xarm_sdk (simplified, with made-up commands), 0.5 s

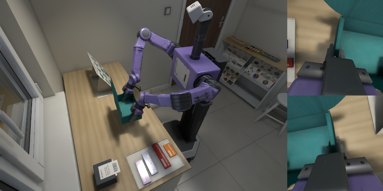R 545 -121 852, 49 2 -87, 7 -100 1, 13. L 529 109 851, 49 5 -87, 7 -100 -2, 13. Base. Camera 653 797 1746, -22 -70 -69, -96 28 2
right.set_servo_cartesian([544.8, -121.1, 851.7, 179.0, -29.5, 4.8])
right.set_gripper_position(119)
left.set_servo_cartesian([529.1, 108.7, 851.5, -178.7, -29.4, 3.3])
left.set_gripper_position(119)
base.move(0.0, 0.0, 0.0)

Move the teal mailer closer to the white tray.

right.set_servo_cartesian([544.7, -121.1, 893.1, 177.5, -29.6, 5.3])
right.set_gripper_position(0)
left.set_servo_cartesian([529.2, 109.0, 893.5, -177.8, -29.4, 3.1])
left.set_gripper_position(0)
